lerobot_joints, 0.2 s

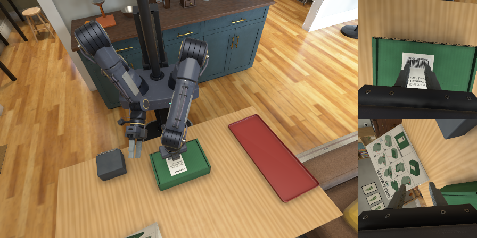R joints -29 45 -10 128 46 -57 -103, 515 -134 181, 85 -21 -48, -43 26 -87, 50. L joints -22 60 -7 76 -8 61 35, 505 28 103, -20 -4 -98, -19 98 -1, 32. Torso joints 549. Base. Camera 924 43 901, -62 4 -78, 15 99 -6
{"right_j1.pos": -28.9, "right_j2.pos": 45.0, "right_j3.pos": -9.7, "right_j4.pos": 127.5, "right_j5.pos": 45.8, "right_j6.pos": -57.4, "right_j7.pos": -103.3, "right_grip.pos": 45, "left_j1.pos": -21.8, "left_j2.pos": 60.0, "left_j3.pos": -7.1, "left_j4.pos": 75.8, "left_j5.pos": -7.7, "left_j6.pos": 60.8, "left_j7.pos": 35.0, "left_grip.pos": 29, "t1.pos": 548.6, "forward.pos": 0.0, "left.pos": 0.0, "turn_left.pos": 0.0}

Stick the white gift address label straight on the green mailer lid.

{"right_j1.pos": -28.8, "right_j2.pos": 45.1, "right_j3.pos": -9.7, "right_j4.pos": 127.5, "right_j5.pos": 45.8, "right_j6.pos": -57.3, "right_j7.pos": -103.3, "right_grip.pos": 45, "left_j1.pos": -22.6, "left_j2.pos": 59.4, "left_j3.pos": -7.1, "left_j4.pos": 79.4, "left_j5.pos": -7.6, "left_j6.pos": 58.1, "left_j7.pos": 35.9, "left_grip.pos": 29, "t1.pos": 548.6, "forward.pos": 0.1, "left.pos": 0.0, "turn_left.pos": 0.0}
